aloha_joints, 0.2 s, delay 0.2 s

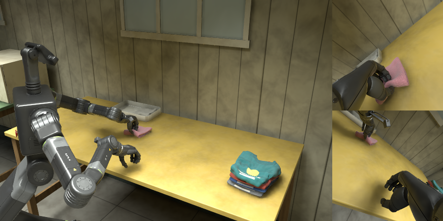R joints 19 63 -36 137 32 -58 38, 381 -193 48, 15 8 -98, 89 42 17, 30, tips 15 24 125, 21 69 126, 4 69 125, -12 70 121, -27 72 109. L joints 58 28 -71 103 8 -103 92, 537 156 38, 21 13 -97, -81 -53 -25, 20, tips 16 -28 124, 21 -63 125, 4 -63 125, -12 -63 121, -28 -65 109. Torso joints 266. Base. Camera -31 -1491 905, 40 83 -39, 90 -44 -2
[1.012, 0.492, -1.244, 1.801, 0.141, -1.792, 1.600, 0.21, 0.016, -0.028, 0.124, 0.021, -0.063, 0.125, 0.004, -0.063, 0.125, -0.012, -0.063, 0.121, -0.028, -0.065, 0.109, 0.332, 1.099, -0.629, 2.391, 0.562, -1.004, 0.665, 0.31, 0.015, 0.024, 0.125, 0.021, 0.069, 0.126, 0.004, 0.069, 0.125, -0.012, 0.070, 0.121, -0.027, 0.072, 0.109, 0.266, 0.000, 0.000, 0.000]

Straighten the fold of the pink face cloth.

[1.050, 0.506, -1.188, 1.829, 0.206, -1.829, 1.547, 0.30, 0.015, -0.025, 0.124, 0.021, -0.068, 0.125, 0.004, -0.068, 0.125, -0.012, -0.069, 0.121, -0.028, -0.071, 0.109, 0.332, 1.099, -0.629, 2.391, 0.562, -1.004, 0.665, 0.31, 0.015, 0.025, 0.124, 0.021, 0.069, 0.126, 0.004, 0.069, 0.125, -0.012, 0.070, 0.121, -0.027, 0.071, 0.109, 0.266, 0.000, 0.000, 0.000]
